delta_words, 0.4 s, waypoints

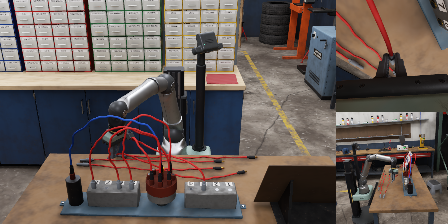R -247 790 1334, -17 98 9, -60 -3 -80, 11. Base. Camera 917, -1 41 91, 100 2 0

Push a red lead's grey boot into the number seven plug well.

R left 7 up 36 near 22 tipnear 18 cw 21 tipright 14 close 11 B500500500
